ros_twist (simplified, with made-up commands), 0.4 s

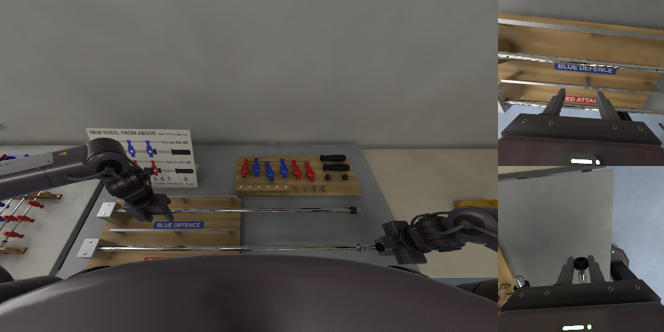R 217 -448 81, 0 0 -100, -100 0 0, 26. L 297 297 140, -13 0 -99, 0 -100 0, 60. Base. Head 0 56. Camera 124 -1 712, 56 0 -83, 0 -100 0

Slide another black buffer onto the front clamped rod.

right_twist: {linear: {x: -0.001, y: 0.030, z: 0.003}, angular: {x: 0.00, y: 0.00, z: 0.00}}
right_gripper: {position: 0.017}
left_twist: {linear: {x: 0.000, y: 0.000, z: 0.000}, angular: {x: 0.00, y: 0.00, z: 0.00}}
left_gripper: {position: 0.060}
cmd_vel: {linear: {x: 0.000, y: 0.000}, angular: {z: 0.000}}
head: {pan: 0.00, tilt: 0.00}
